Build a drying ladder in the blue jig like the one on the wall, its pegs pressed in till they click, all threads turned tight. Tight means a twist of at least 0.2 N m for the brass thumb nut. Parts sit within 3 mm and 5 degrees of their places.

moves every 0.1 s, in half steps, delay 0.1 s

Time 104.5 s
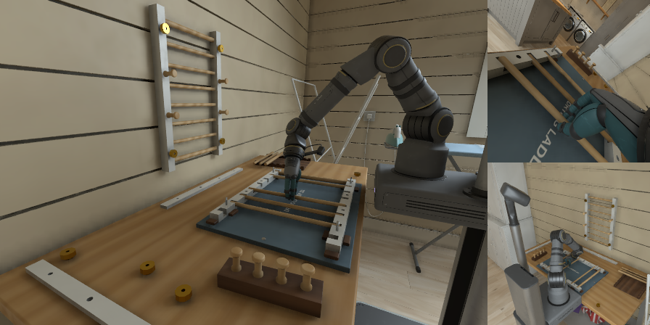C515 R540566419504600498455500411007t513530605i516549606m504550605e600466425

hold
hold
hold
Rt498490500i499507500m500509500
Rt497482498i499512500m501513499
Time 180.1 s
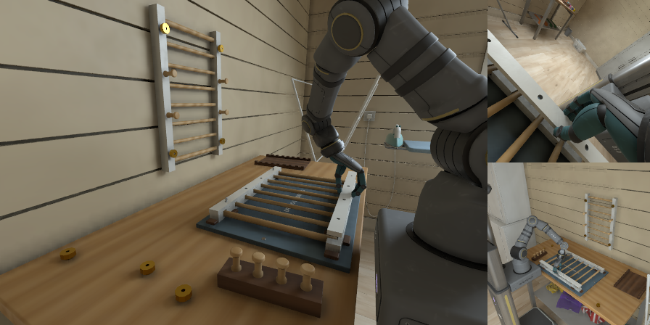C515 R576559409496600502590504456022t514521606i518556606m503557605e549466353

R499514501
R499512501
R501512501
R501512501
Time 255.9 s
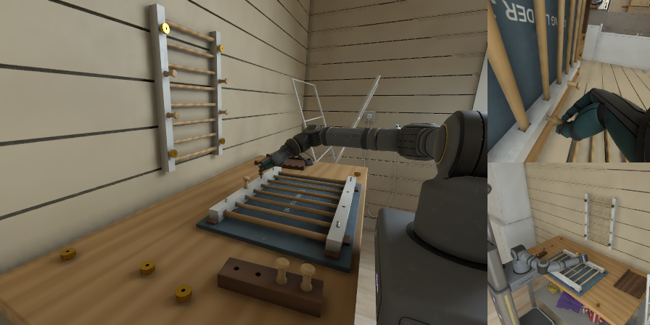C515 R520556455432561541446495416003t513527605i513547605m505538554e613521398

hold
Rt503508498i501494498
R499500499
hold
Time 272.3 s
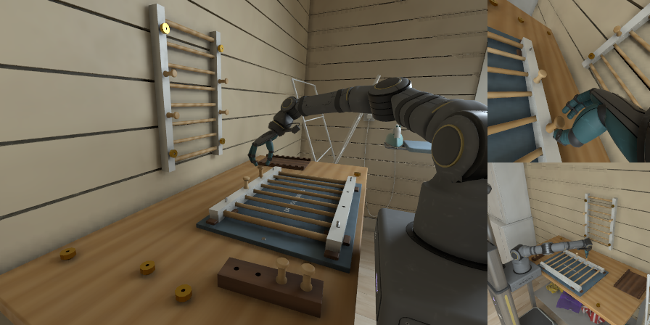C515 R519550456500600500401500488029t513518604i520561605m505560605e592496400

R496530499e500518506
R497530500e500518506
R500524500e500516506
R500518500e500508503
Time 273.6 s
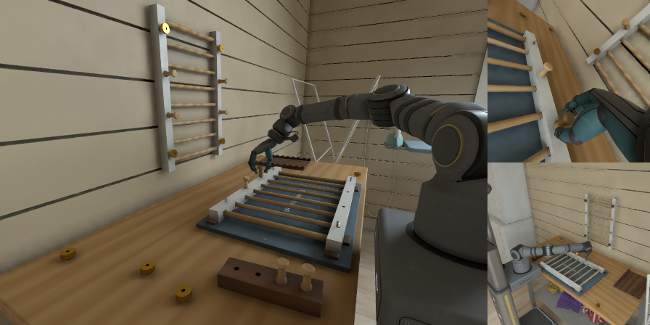C515 R519557455500600500401500488021t513523604i520556605m505556605e592500401

Ri500495500m500495500
Rt500504500i500495500m500495500
Rt500504500i500495500m500495500
Rt500504500i500495500m500495500
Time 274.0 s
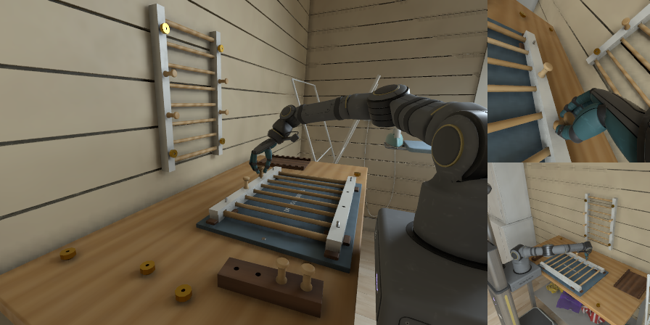C515 R519557455500600500401500488011t513526604i520550605m505550605e592500401

Rt500504500i500494500m500495500
Rt500499500m500500499
Rt500505499i499498499m500499499
Rt501510497i498498498m500498498
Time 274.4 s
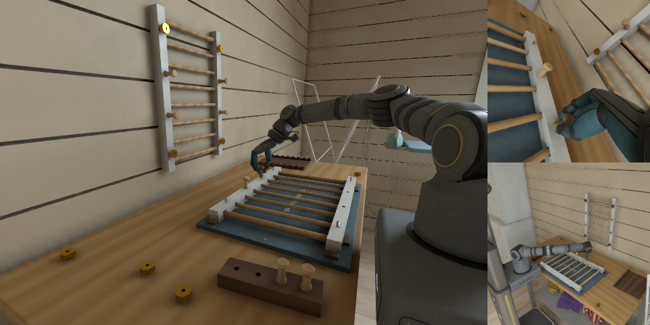C515 R519557455500600500401500488008t513526605i521546606m505547605e592500401

Rt501508498i499500499m500498499
Ri499499499
Rt500505498i500498499m500497499
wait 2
R500500500
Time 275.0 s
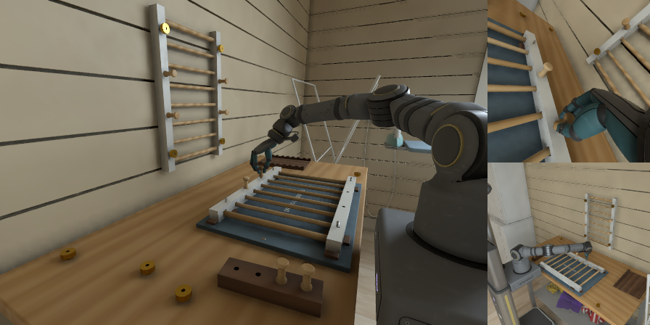C515 R519557456500600500401500488006t513528604i520547605m506547605e592500401

hold
R503500500t501506499
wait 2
R500500500499498499500t500506498i499497499m499496498
hold
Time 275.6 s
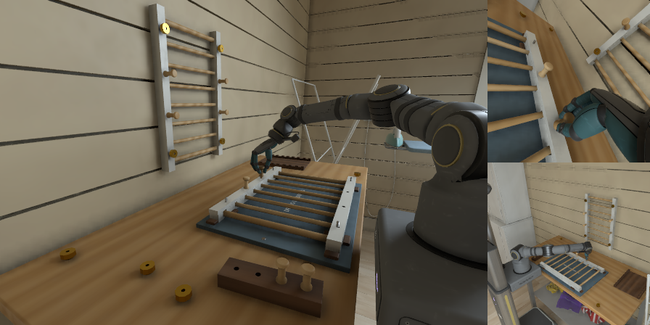C515 R519557456500600500401500488006t513529604i520547605m506548605e593500401

hold
hold
Rt501508498i499496499
R500502500t501513495i499494498m500494497
R500506500t501514495i499493498m500493497
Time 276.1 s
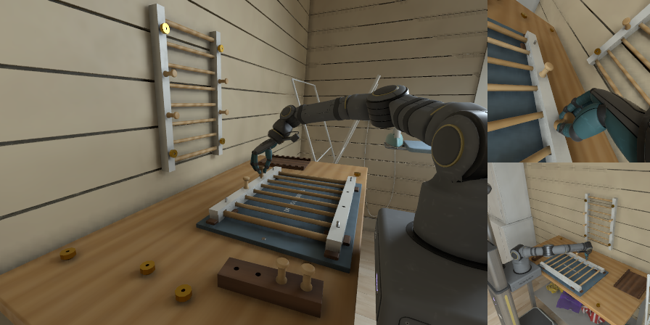C515 R519557456500600499401500487005t513529604i520547605m505547605e592500401

R500510500t501514495
R500514500t501514495m500492497
R500516500
R500518500
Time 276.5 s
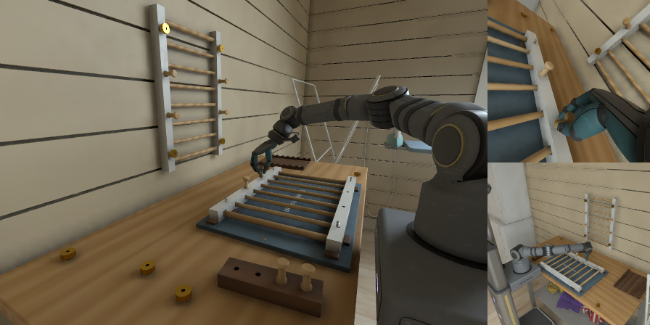C515 R519558456500600500401500487003t513530604i521546605m505547605e592500401

R500520500m500492496
R500522500
R501524499
R501526499
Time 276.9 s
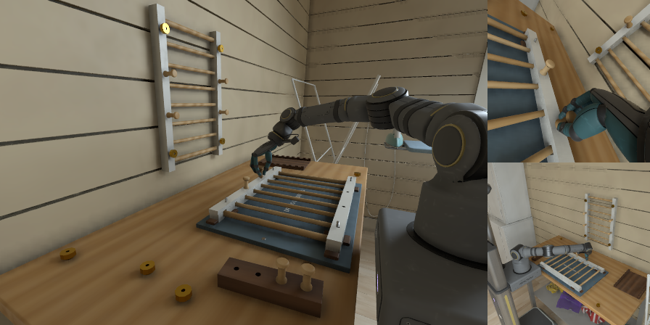C515 R519559456499600500401499487003t513530604i521546605m505547604e592501401

R503528500500500497500
R503530500
hold
hold
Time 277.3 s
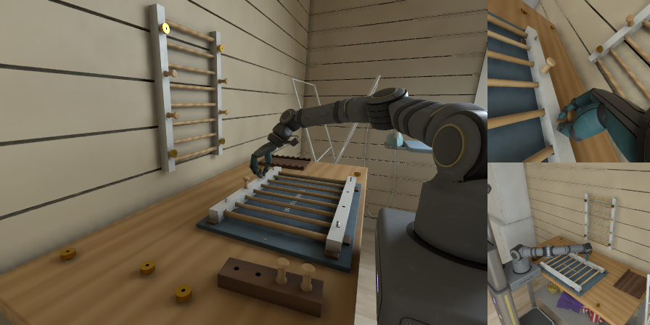C515 R519560456500600501401500488004t513530604i521546605m506548604e592502401

R503520497
hold
hold
R503514497t501511496i498495498m499494498
R503508497t500504499i499498500m500498500
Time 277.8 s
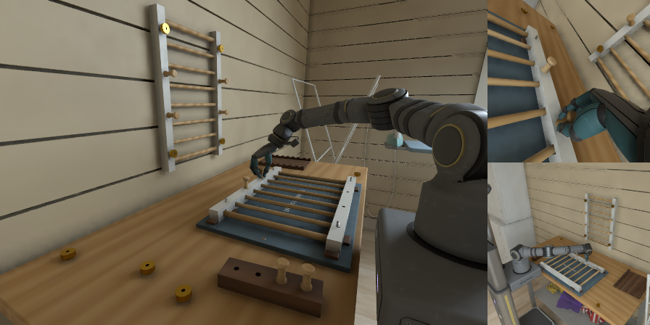C515 R519561456499600501401499488005t513529604i521545605m505548604e592502401

R501502499t500499500i500501500m500501500
R501498499t500499500i500501500
Rt500498500i500502500m501502500
Rt500498500i500503500m500503500
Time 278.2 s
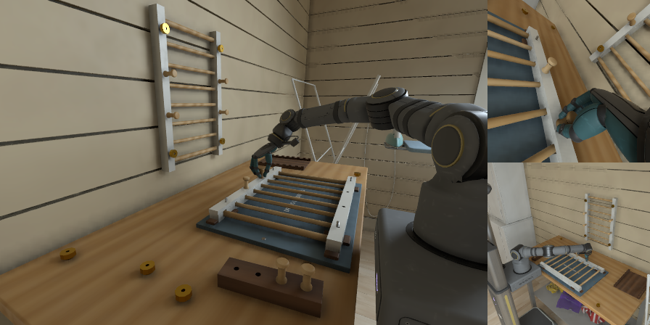C515 R519560456500600500401500487008t513528604i521547605m505549604e592501401

Rt500494500i500508500m500507500
Rt500491500i500512500m500510501
hold
hold
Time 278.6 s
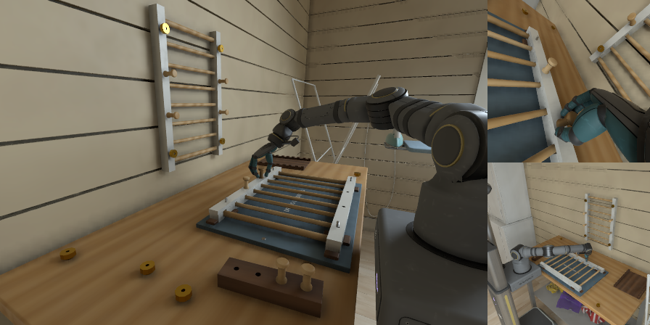C515 R519560456501600500401501487023t512521604i521556605m505557605e592501401

hold
E498502
Ri499501500 E485519
E463547
E440577
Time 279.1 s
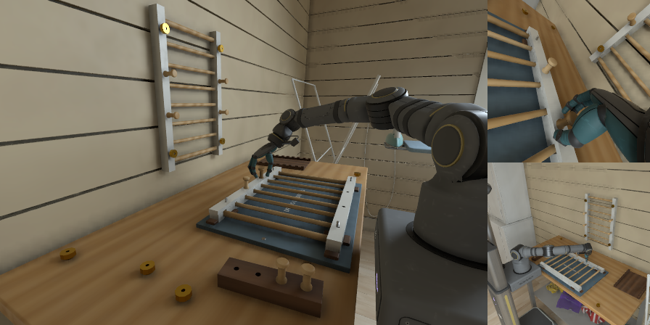C515 R519560456501600500401501487029t512518604i520560605m506560605e592501401

E428592
E433584
E455557
hold
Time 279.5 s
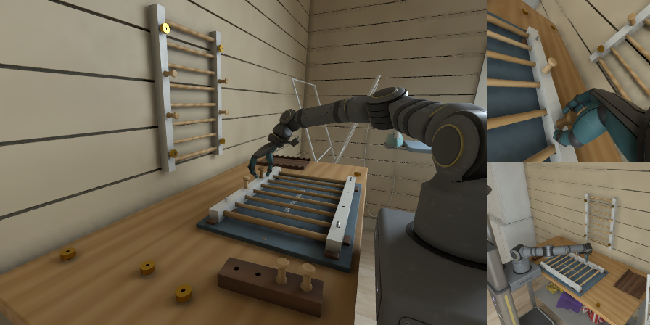C515 R519560456501600500401501487030t512518604i520561606m506560605e592501401

hold
hold
hold
hold
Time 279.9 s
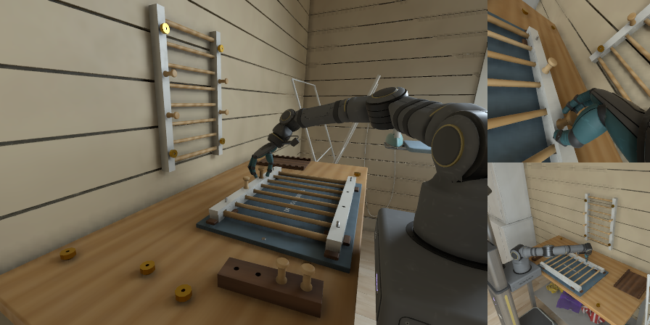C515 R519560456501600500401501487030t512518604i520561606m506560605e592501401

hold
R501478498
R500456489
R499440452500496500500
R499442410500488500500
R499460374500472500500e563444475
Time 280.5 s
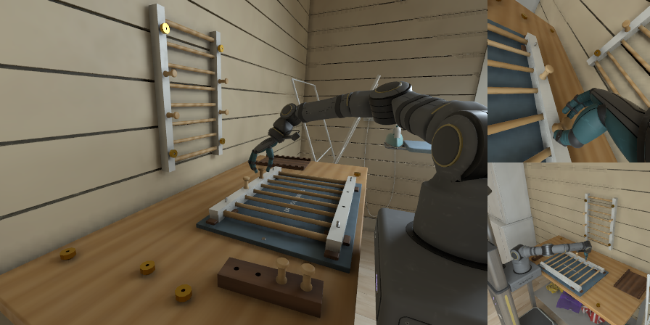C515 R519553451501600500401501486030t512518604i520561605m506560605e597493399

R499480358500456500500
R498494351497446501500
R498498351497440501500
R498500351498438499500
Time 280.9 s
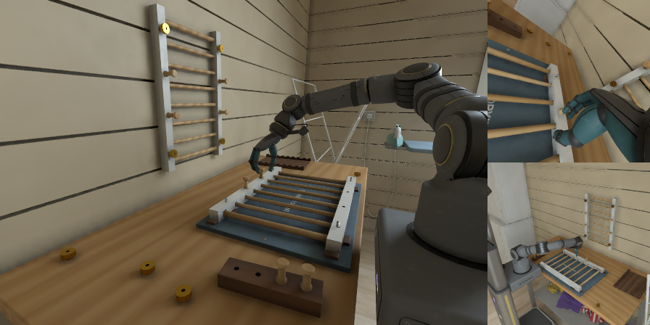C515 R519549429500600501407501464030t512518604i520561606m506560605e605488395

R498500351498438499500
R498500351498438499500e503496497
R498500351497438501500e497500501
R498500351497438501500e485502504
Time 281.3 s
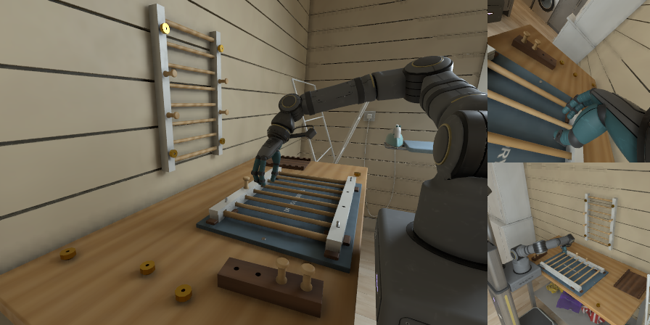C515 R519549401500600501427501432030t512518604i520561606m506560605e607485394

R497500353497438501500e473498506
R497500353500438500500e462500508
R499498354500440500500
R499498354498440499500
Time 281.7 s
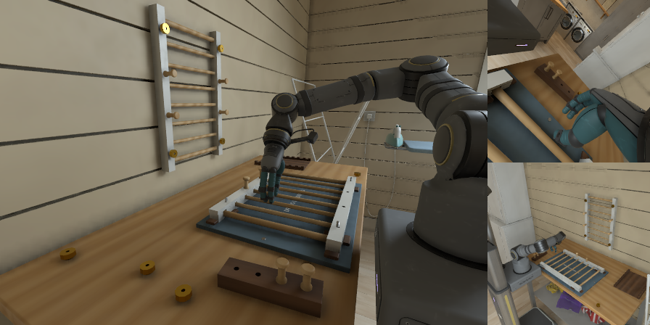C515 R519549374500600501459500409030t512518604i520561606m506560605e603484394

R499500354498444499500
R498508356498454499500
R499518365500466500500
R500532402
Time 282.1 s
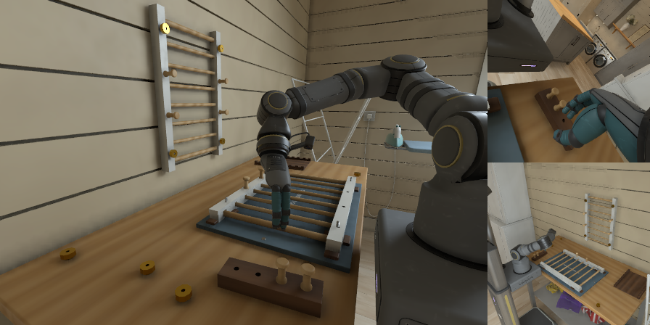C515 R518549347500600501493501400030t512518604i520561606m506560605e590484395

R500540444497492501500
R500530480
R500514496
hold
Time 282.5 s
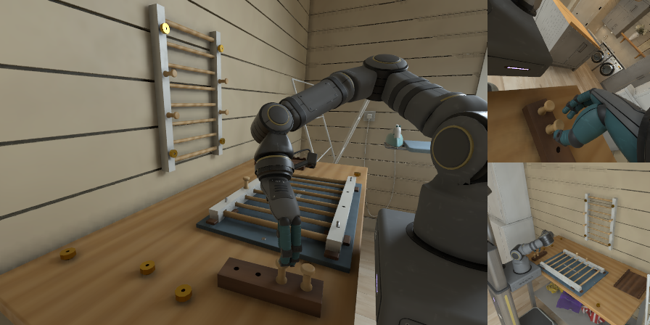C515 R519555333500600500502500400030t512518604i520561606m506560605e581484394

hold
hold
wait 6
R499512502
R497524501501502498500
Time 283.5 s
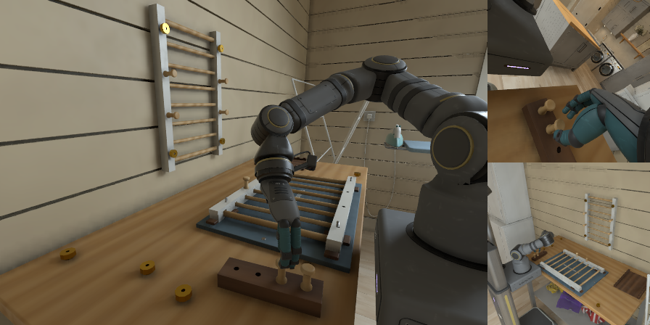C515 R518556333500600500502500400030t512518604i520561606m506560605e581485394

R497532501
R497532501
R499526502
R500518500
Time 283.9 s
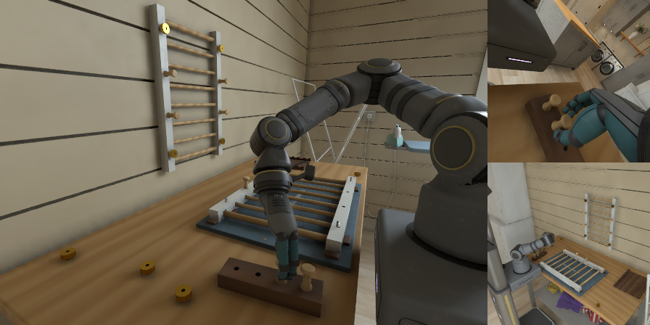C515 R518562333500600500501500400030t512518604i520561606m506560605e579486395

R500508500
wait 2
Rt500502500i500497500m500498500
Rt500504500i500494500m500495500
Rt500504500
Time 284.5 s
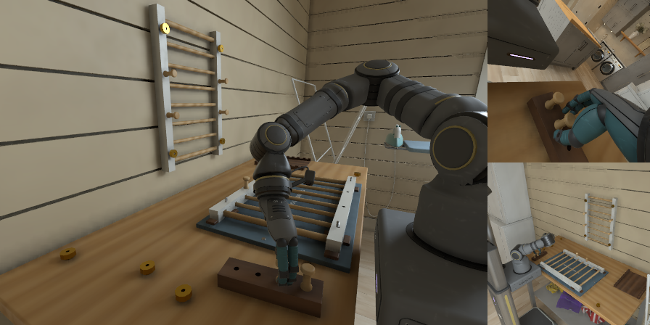C515 R518563333500600500501500400029t512518604i520560606m506560605e578487395

Rt500504500i500494500m500495500
Rt500503500i500494500m500495500
Rt500503500i500494500m500495500
Rt500503500i500494499m500495500
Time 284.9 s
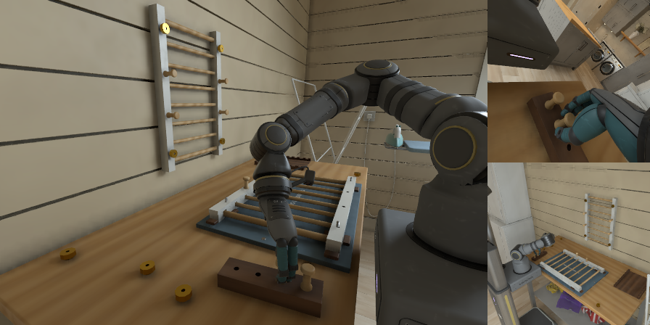C515 R518563333500600500501500400018t513523604i520553606m506554605e578487395

Rt500504500i500494499m500495500
Rt500504500i500495500m500495500
Rt500504500i500496500m500495500
Rt500499500i500495500m499500500
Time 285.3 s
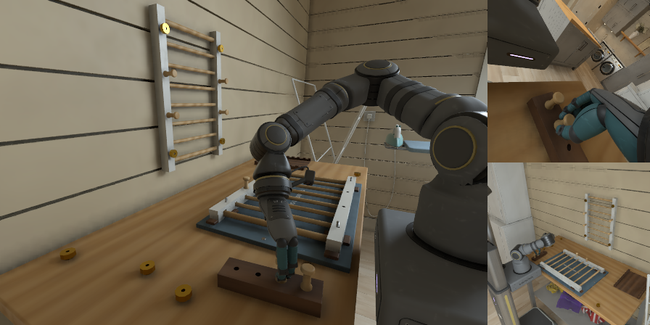C515 R518563333500600500501500400008t513526604i520546605m506548605e578487395

Rt500503499i500499499m500498499
Rt501508498i499498499m500496498
Rt501508498m500497498
Rt500505499i499499499
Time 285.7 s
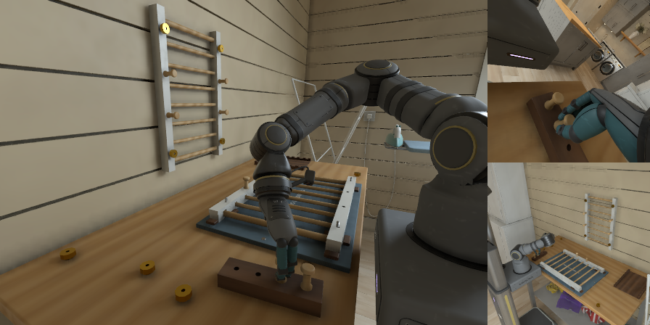C515 R518563333500600500501500400006t513527604i520545605m506547605e578487395

hold
hold
R499494502m500497499
R499484502
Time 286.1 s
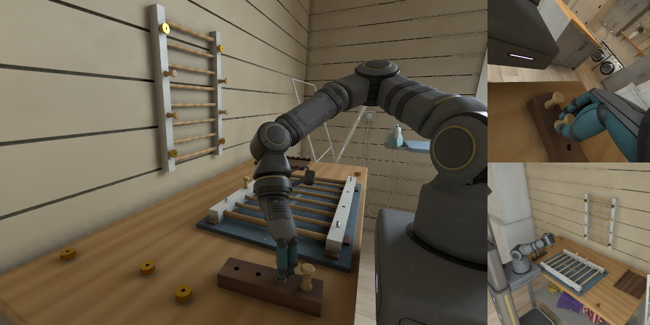C515 R518563333500600500501500400006t513528604i520545605m505547605e578487395

R499464502
R499446508
R494426534i500497499
R485418565500502500500
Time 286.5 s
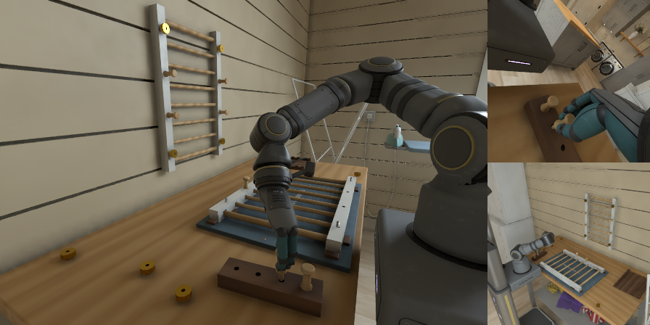C515 R518558334500600500501500400006t513528604i520545605m506547605e580485394

R477436601500510500500t500505498m499496498
R471462625500516500500t500506498i499497499e532514511
R469486639500522500500
R467496643500526500500t500507498m500495498
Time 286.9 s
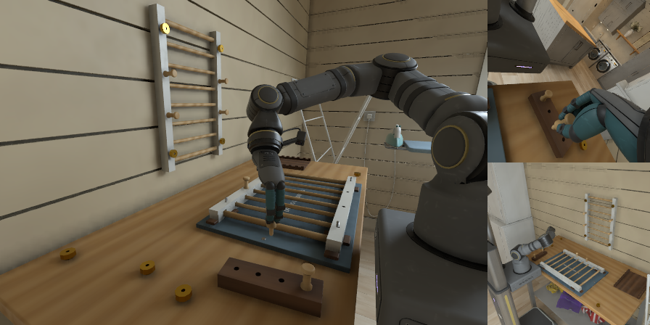C515 R514546350500600500496500400005t513528604i520545605m505547605e587484395

R467500643500528500500i499497499
R469502643503528499500
R482502644503530499500
R502502642503530499500
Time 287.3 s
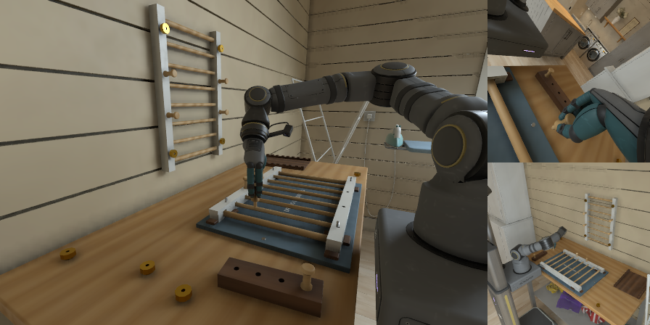C515 R509545376500600499479499402005t513528604i520545605m505547605e588488397

R537500633502530501500
R569500619502528501500e559510504
R599500594502528501500
R620500571500528500500
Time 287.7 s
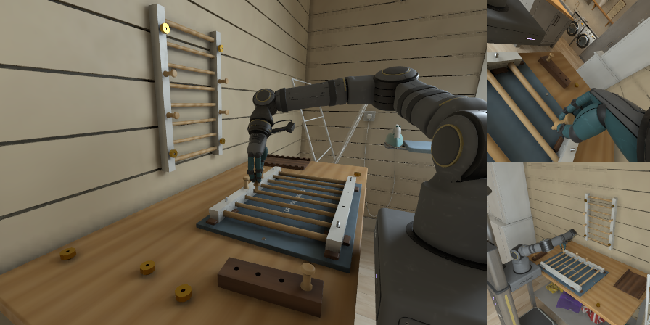C515 R514545401500600500461500408005t513528604i520545605m505547605e593490398

R634500548501530498500
R638500537501530498500
R641500532501530498500
R641500532500528500500e601494441
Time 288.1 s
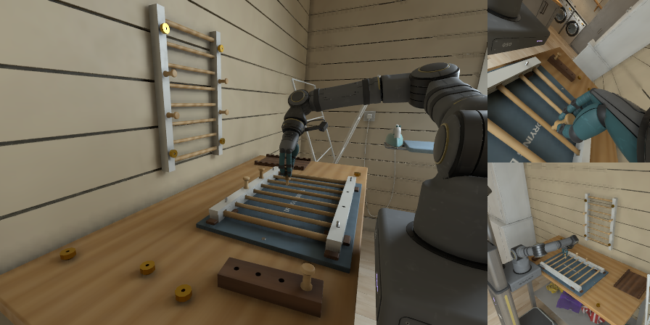C515 R540545412500600501442501418005t513528604i520545605m505547605e619487390

R641500532498526499500e589498438
R638500533498526499500e578504440
R636508532499520497500
R628518531501514498500
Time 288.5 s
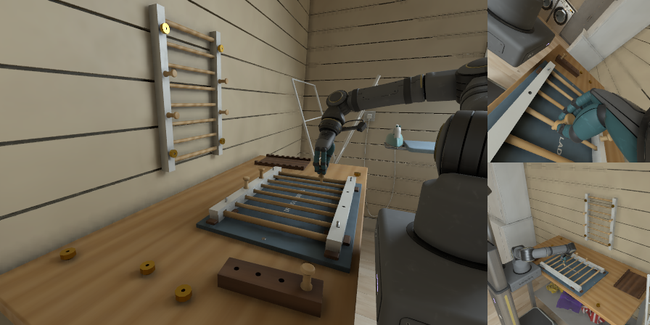C515 R564545418500600500430500428005t513528604i520545605m505547605e632487381

R593532522
R554540512
R517530505
R504516502
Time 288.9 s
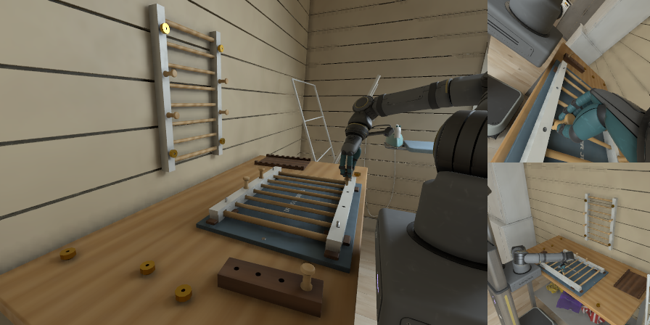C515 R582550422500600500426500433005t513528604i520545605m505547605e639490376

hold
hold
hold
hold
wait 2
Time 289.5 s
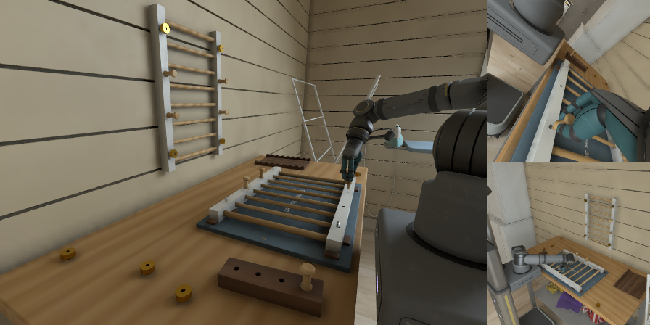C515 R583552422500600501426501433005t513528604i520545605m505547605e639490376

hold
R499500497499502502500
R498502495498502504500
R498504495t499506498
R497506497
R498508499
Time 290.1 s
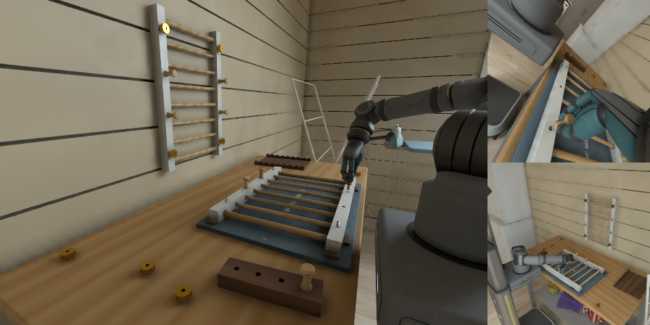C515 R583553421499600500425499433005t513528604i520545605m505547605e640491375

R497508501
R497508501
R497506501
hold
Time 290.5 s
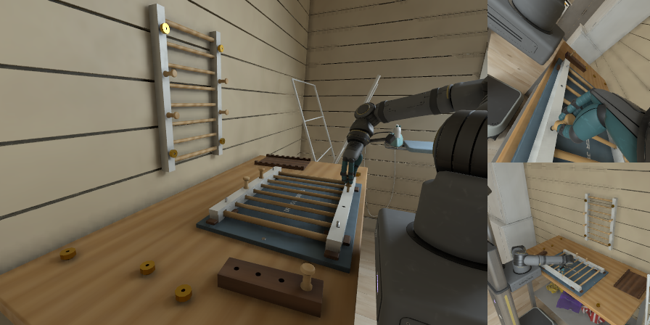C515 R583554421499600500426499433005t512528604i520544605m505547605e640491376

hold
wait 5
R500502500
R500504500
R500506500502500501500
